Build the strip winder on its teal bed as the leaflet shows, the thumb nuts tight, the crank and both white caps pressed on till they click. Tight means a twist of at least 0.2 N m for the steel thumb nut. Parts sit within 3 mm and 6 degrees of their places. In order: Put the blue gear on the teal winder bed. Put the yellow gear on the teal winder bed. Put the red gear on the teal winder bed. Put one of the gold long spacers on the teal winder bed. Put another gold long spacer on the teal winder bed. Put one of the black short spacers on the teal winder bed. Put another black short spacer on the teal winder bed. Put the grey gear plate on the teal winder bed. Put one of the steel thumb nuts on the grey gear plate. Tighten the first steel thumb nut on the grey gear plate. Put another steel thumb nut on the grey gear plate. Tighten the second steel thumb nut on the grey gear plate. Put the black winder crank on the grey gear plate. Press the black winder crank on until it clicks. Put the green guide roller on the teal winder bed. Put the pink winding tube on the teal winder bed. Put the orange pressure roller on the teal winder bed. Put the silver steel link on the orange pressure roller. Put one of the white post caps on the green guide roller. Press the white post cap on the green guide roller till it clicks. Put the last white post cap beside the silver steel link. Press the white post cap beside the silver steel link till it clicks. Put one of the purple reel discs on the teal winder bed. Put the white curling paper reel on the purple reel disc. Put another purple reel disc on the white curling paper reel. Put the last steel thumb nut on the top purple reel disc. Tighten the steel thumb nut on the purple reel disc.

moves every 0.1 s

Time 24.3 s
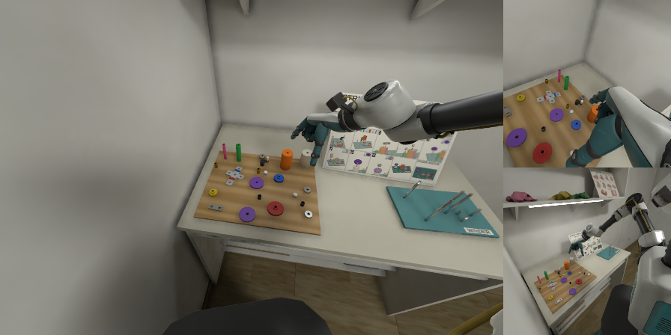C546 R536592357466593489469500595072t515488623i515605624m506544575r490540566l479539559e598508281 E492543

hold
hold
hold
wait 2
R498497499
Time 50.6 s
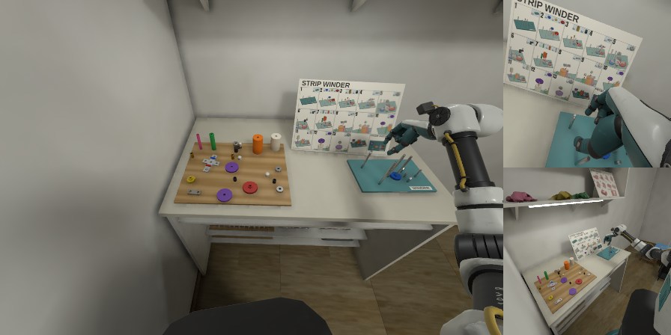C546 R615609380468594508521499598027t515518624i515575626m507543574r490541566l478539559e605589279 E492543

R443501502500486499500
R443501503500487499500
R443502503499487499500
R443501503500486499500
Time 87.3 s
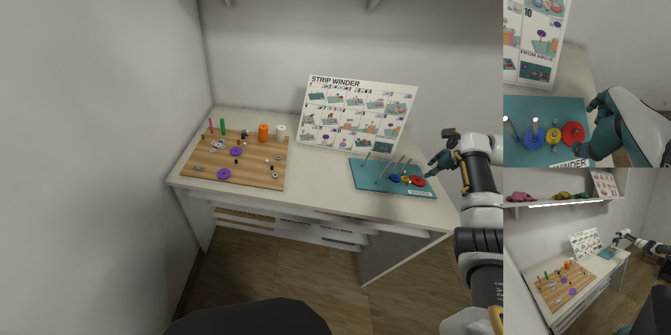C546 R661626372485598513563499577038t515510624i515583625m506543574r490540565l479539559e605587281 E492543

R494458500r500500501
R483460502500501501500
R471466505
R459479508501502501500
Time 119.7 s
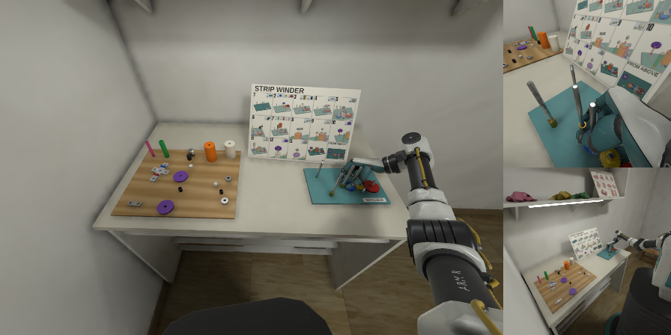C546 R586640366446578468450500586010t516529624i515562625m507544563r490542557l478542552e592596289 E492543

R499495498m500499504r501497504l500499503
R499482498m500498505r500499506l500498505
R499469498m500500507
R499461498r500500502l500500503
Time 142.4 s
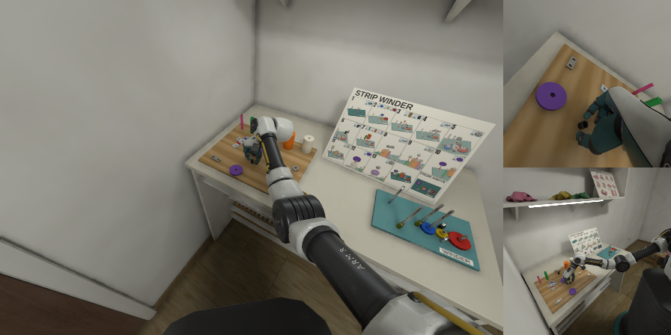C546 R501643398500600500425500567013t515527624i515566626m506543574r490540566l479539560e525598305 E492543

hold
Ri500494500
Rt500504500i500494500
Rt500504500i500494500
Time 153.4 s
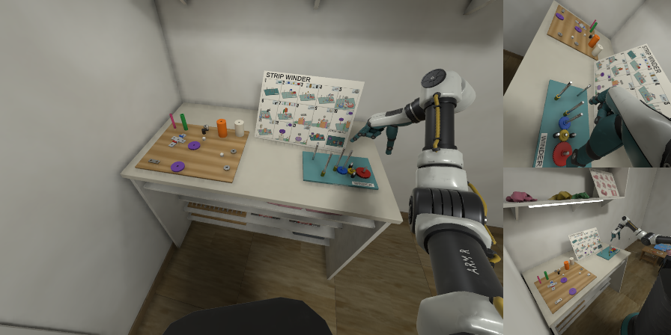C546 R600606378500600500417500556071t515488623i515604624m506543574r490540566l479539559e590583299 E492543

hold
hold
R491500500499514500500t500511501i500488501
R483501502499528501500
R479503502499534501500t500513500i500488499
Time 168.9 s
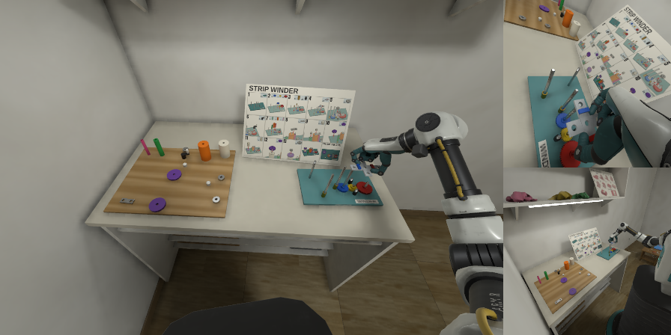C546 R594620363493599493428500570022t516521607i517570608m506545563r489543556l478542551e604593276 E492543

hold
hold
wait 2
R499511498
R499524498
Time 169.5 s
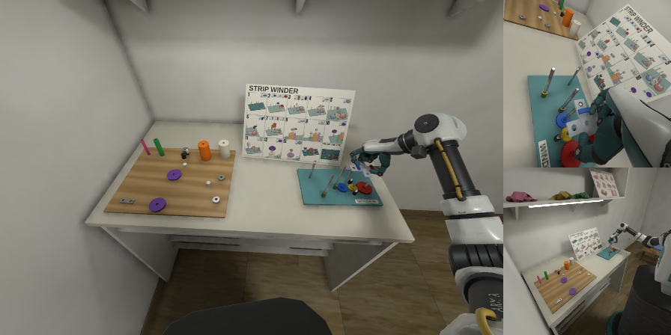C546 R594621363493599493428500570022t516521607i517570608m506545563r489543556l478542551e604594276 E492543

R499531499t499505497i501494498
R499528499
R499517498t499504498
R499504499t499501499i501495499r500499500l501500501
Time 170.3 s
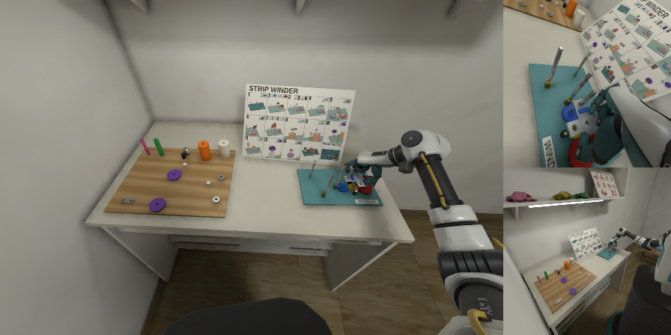C546 R594634363493599493428500570021t516522606i517571608m506544566r490542559l479541553e602598275 E492543

R499509498500500501500
R499510499i501495498
R499508499t500502499
R499503499i501494498m500501499r500501499
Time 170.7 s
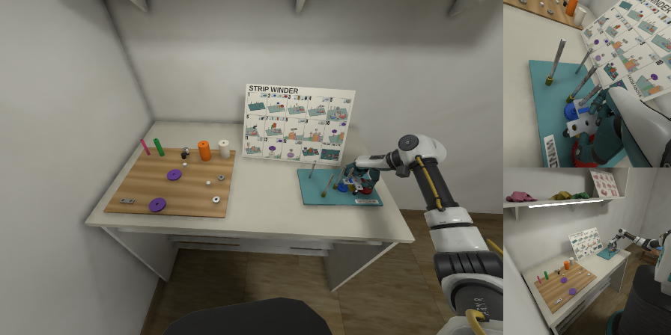C546 R594638363492599493428499570021t516521606i517571608m506544567r490541560l479541554e601600274 E492543

Rt499501500i500496499
Rt499501499
Rm500500501r500499500
R499499499t500501499r500499501l500499501
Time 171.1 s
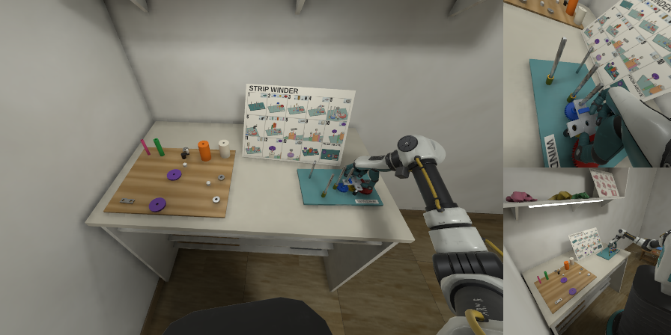C546 R594639363492599493428499570022t516521606i517571608m506545567r490542559l479541554e600600275 E492543

R499502499
R499506499
R499508498
R499508498
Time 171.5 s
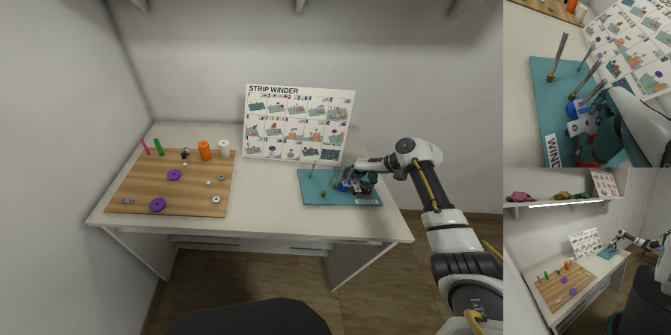C546 R594641363492599493428499570022t516521606i517571608m506544568r490541560l478540555e600601274 E492543

hold
R499500499
hold
hold
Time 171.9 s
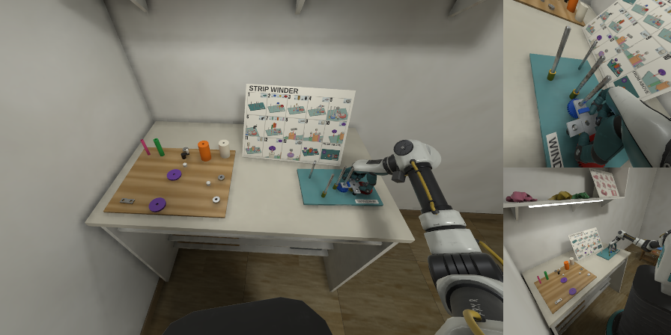C546 R594643363492599493428499570022t516521606i517571608m506544568r490541560l478540555e599602275 E492543

Ri501498499
Rt500501500i500499500
Rt500498500i500502500
Rt498496500i499504500
hold
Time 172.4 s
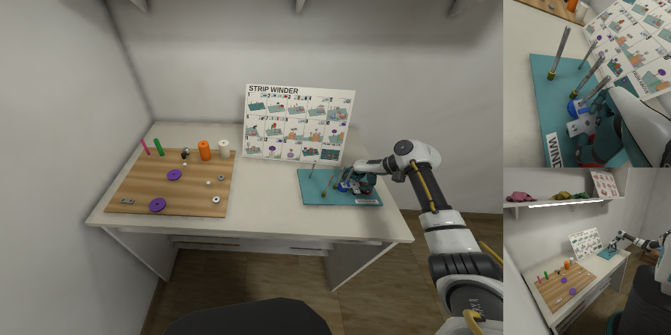C546 R594643363492599493428499570024t516520607i516573608m506544568r490541560l478540555e599602275 E492543

Rt500498500
R499494499t501501500i500502500m500500502r500500502l500500501
R499487499i500501499m500499504l500500502
R499478499i500500499m500499505r500500502
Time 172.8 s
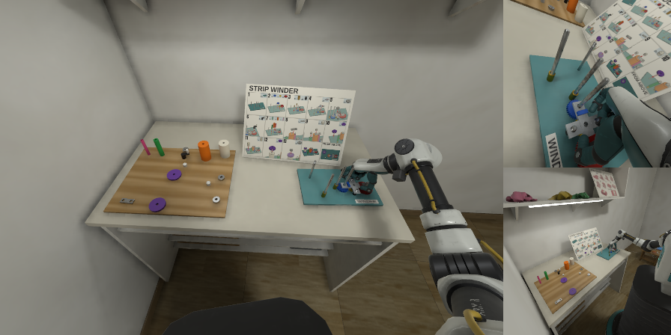C546 R594641363492599493428499570027t516519607i516576608m506544570r490541562l478540556e600601274 E492543

R499470498r500500502l501500502
R499466498m500500503r500500502
R499465499r500500502l500500502
R499472499r500500502l500500502
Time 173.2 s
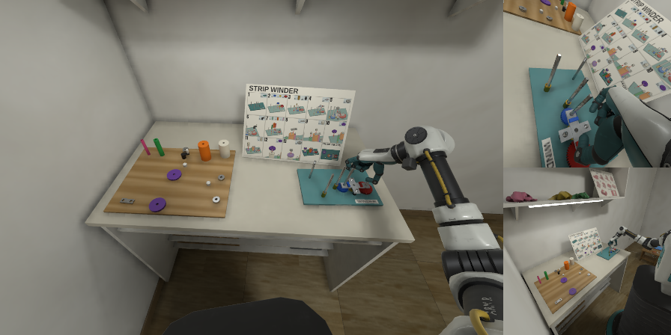C546 R594629363492599493428499570026t516519607i516575608m506543574r490541564l478540558e603596275 E492543

R499485499
R499495499r500499501
Rl501499500
hold
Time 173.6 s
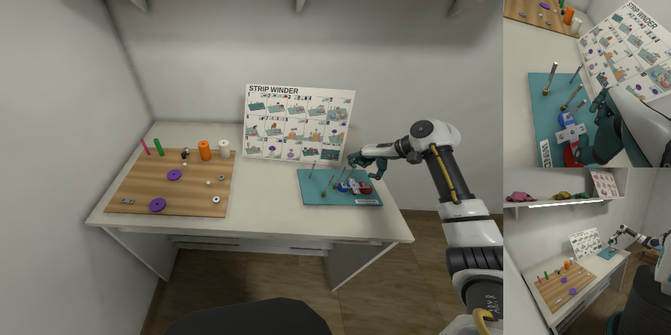C546 R594625363492599493428499570025t516519607i516575608m506543574r490541566l478540559e604595275 E492543

Rt501499501i500501502
Rt502495508i499507510
Rt503485515i498518516
Rt499475515i499524513
Rt499475508i500518506
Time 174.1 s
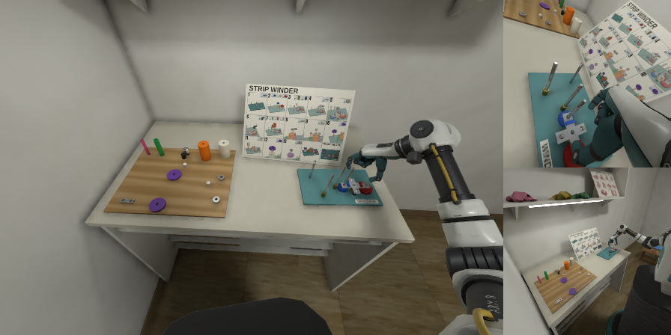C546 R594625363492599493428499570049t518505621i514594623m506543574r490540566l479539559e604595275 E492543

Rt499483502i501509501
Rt499493499i501505499
hold
Rt498500500
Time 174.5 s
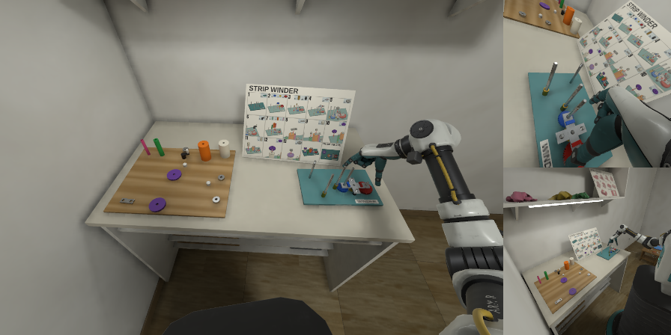C546 R594625363492599493428499570072t516488623i515605624m506543574r490540566l479539559e604595275 E492543

Rt499500500i500501500
R499489499t499515502i499481502
R499474499t500513501i500481502
R498462499t500514501i500485501
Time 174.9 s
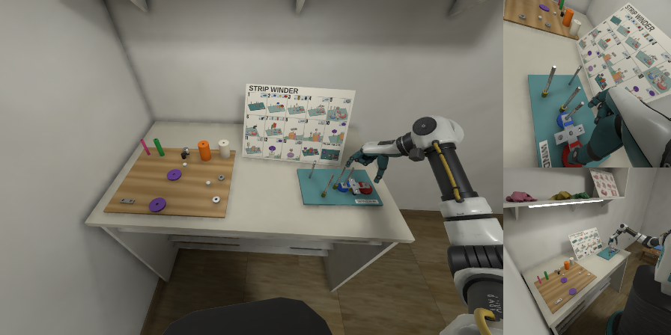C546 R594621363492599493428499570053t515499625i515590626m506543574r490540566l479539559e604593276 E492543

R496459499t500510500i500489500
R486463501500499500500t500512500i500488500
R472471505500497500500t500512500i500489500
R459483509501495499500t500510500i500495500
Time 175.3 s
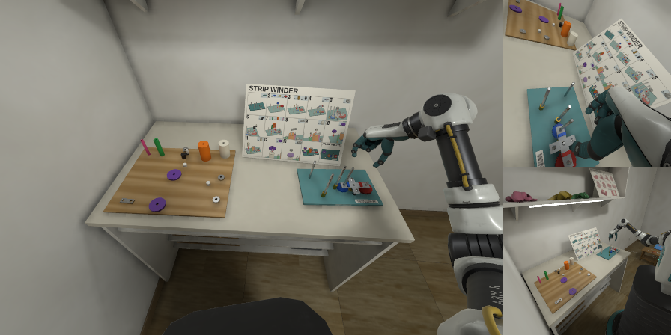C546 R588607365492599493427499568033t515512625i515577626m506543574r490540566l479539559e602591281 E492543

R451497511501494499500t500500499
R447506511501494499500t500502499i500494499m500500499r500500499
R446509511501495499500t500503500i500497500m501500500r500500501
R447509511501495498500m500500501
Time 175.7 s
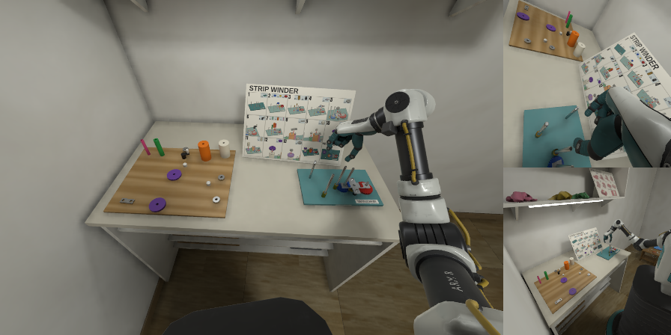C546 R568608370494600494422499562027t515517624i515572625m506543574r490540565l479539559e587600291 E492543

R447509511501494498500t500504500m500500501r500500501
R446509511502494499500t500503499i500496499m499500500r500500499
R447509511502494499500t500502500i500499500r500500499
R447509511502494499500
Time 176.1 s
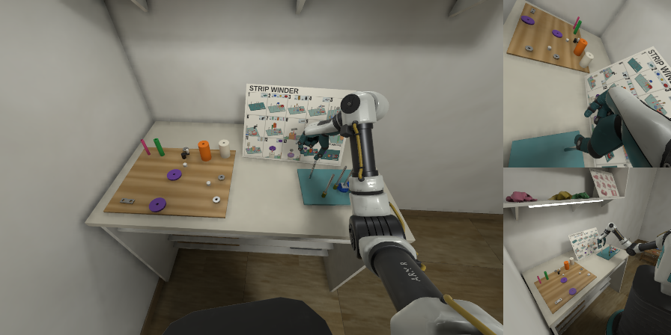C546 R546613375496600495417499556021t515521624i515571625m506543574r490540566l479539559e565605298 E492543

R447509511501494499500i500502500
R447509511501495499500
R447509511502495499500
R447509511502494499500
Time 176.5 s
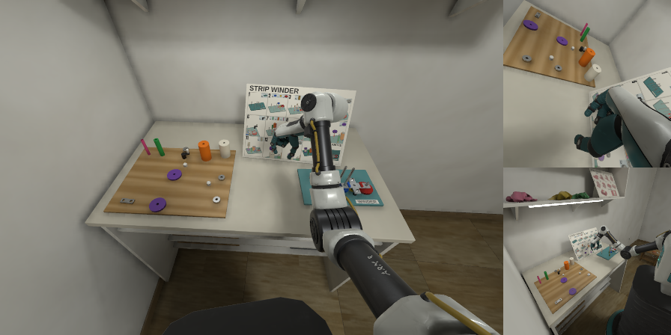C546 R525617380498600496413500549022t515521624i515573625m506543574r490540566l479539559e544605302 E492543

R447509511502494499500
R447508511502494499500
R448509511502494499500
R453516510502495499500
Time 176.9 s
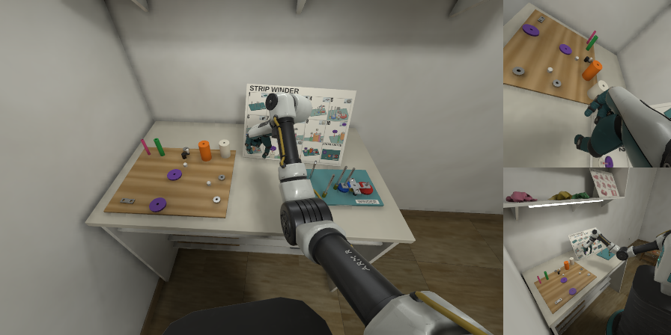C546 R503622385499600498409500541022t515521624i515573625m506543574r490540566l479539559e528599305 E492543

R464527507502497499500
R477528503502498500500
R490514501
hold
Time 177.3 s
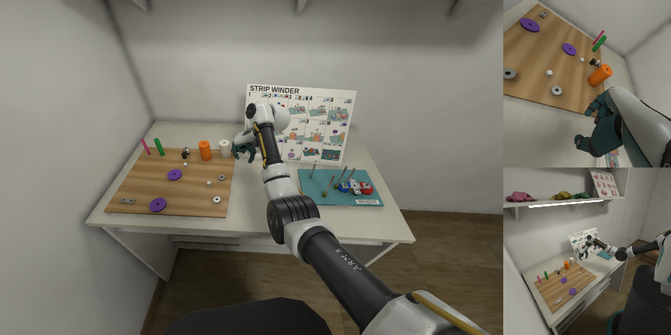C546 R493631387500600499407500537022t515521624i515573625m506543574r490540566l479539559e522598304 E492543

R501498499
hold
hold
B500499501
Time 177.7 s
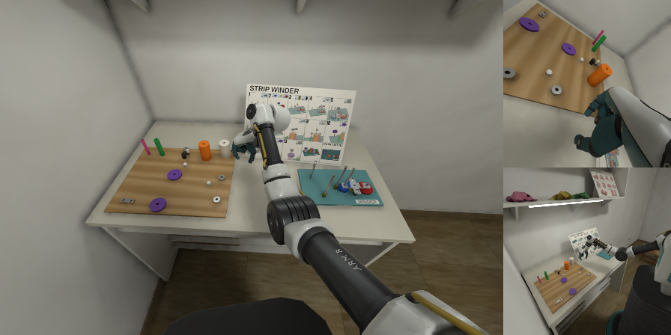C546 R493631388500600500407500537022t515521624i515573625m506543574r490540566l479539559e522598304 E492543

B498494509
B494485525
B490474543
B488465557
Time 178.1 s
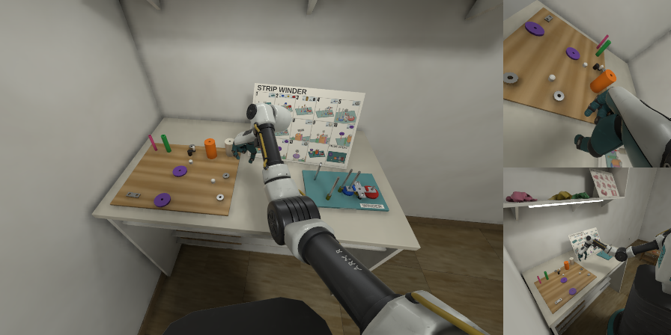C546 R494631387500600500407500537022t515521624i515573625m506543574r490540566l479539559e524598303 E492543

R503498498 B487460564
B487460565
B487463561
B489469551
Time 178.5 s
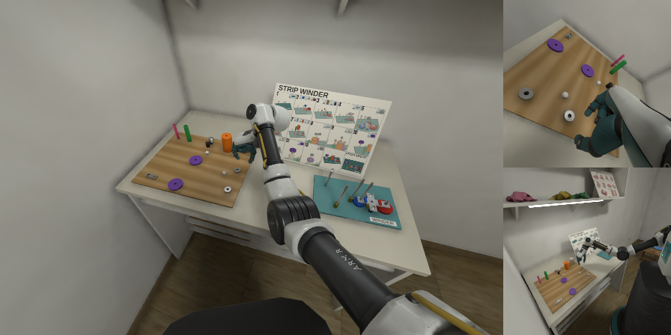C546 R492631388499600500407499537022t515521624i515573625m506543574r490540566l479539559e521598305 E492543

B492478536
B497490518
hold
hold
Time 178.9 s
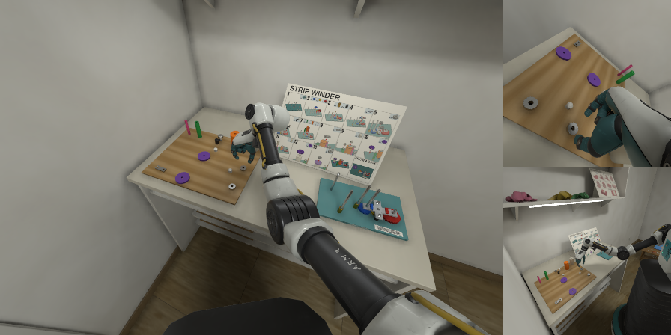C546 R492631388500600500407500537022t515521624i515573625m506543574r490540566l479539559e520598304 E492543

hold
hold
hold
hold
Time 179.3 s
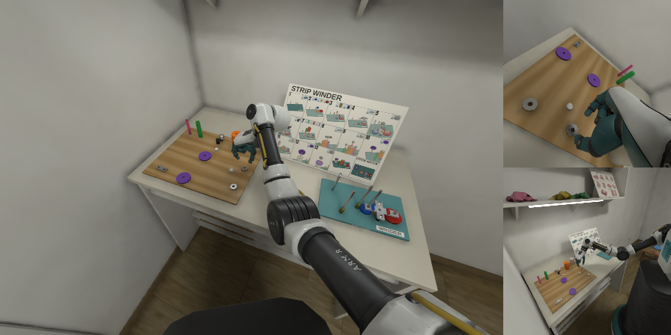C546 R493631388500600500407500537022t515521624i515573625m506543574r490540566l479539559e522598304 E492543

hold
hold
hold
hold
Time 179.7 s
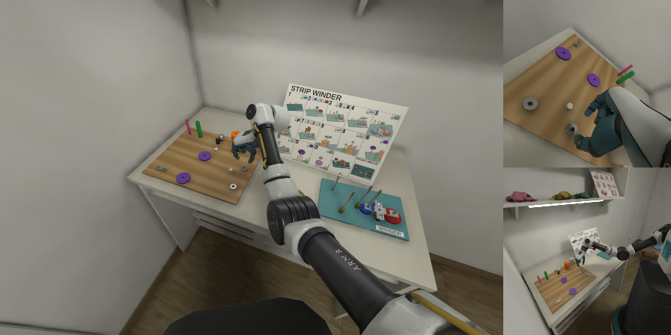C546 R493631388500600500407500537022t515521624i515573625m506543574r490540566l479539559e522598304 E492543

R500512499
R500524499
R500527498
R499518499
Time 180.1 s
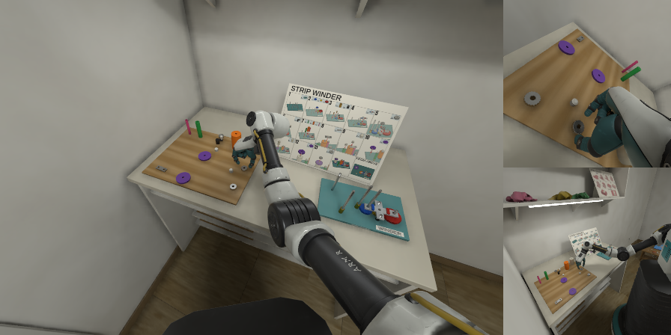C546 R493639388500600500407500537022t515521624i515573625m506543574r490540566l479539559e523599303 E492543

R499513499
R499508499
hold
hold
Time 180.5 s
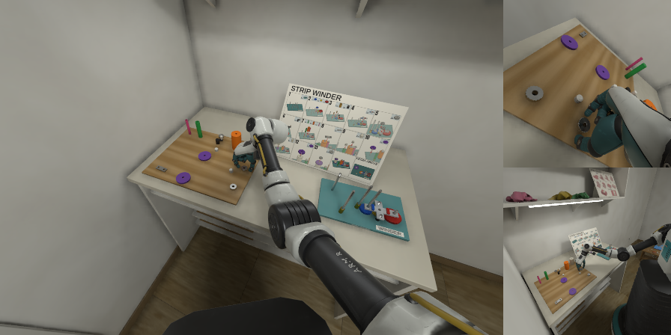C546 R493644388500600500407500537022t515521624i515573625m506543574r490540566l479539559e523600303 E492543

hold
Rt500505500i500496500
hold
Rt500505500
Rt500504500i500496500
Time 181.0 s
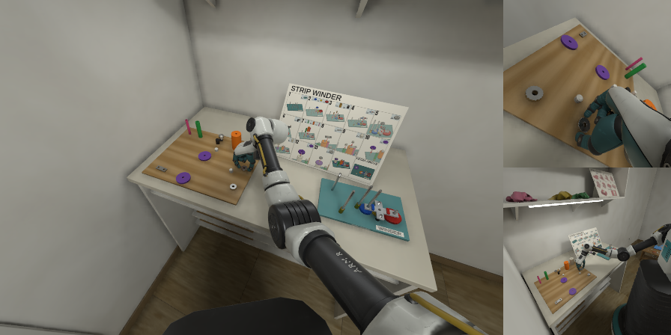C546 R493644388500600500407500537016t515526624i516570625m506543574r490540566l479539559e523600303 E492543

Rt500504500
Rt500504500i500496500
Rt500505500i500496500
Rt500501500i499500500
Rt500505499i500496499m501500499
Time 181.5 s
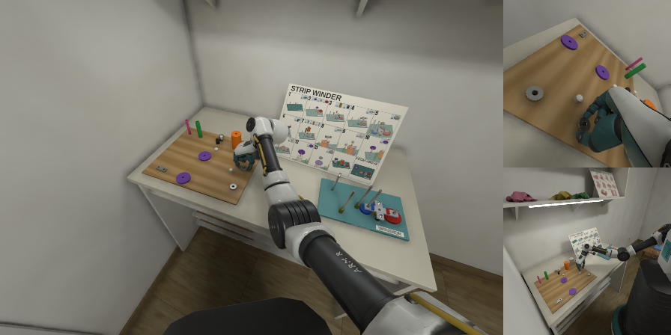C546 R493644388500600500407500537012t515529625i516567626m506543574r490540566l479539559e523600303 E492543

Rt501509497i501492497m501500497r500500497l500501498
R501490498t500510497i501490497l501500497
R504473497t500510497i501490498m500500497r500500497l501500497
R515465493500499499500m500500497r500500497l501500498
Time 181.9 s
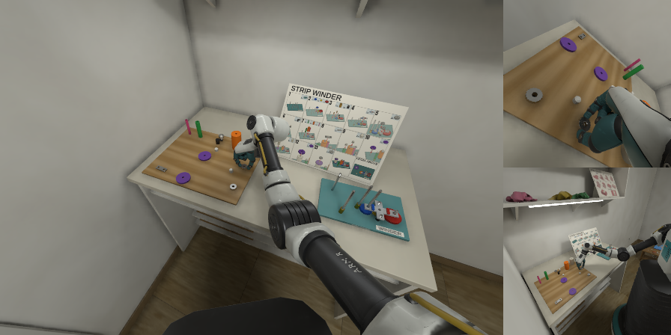C546 R494639387500600500407500538010t515530624i515566625m507543571r490540563l479539556e523600303 E492543

R531469487500498499500t501510498m500500497r500500497l500500498
R544478481500498500500m500500497r500500497l500500498
R551482479500498500500
R552484479499498500500m500500497r500501497l500501498
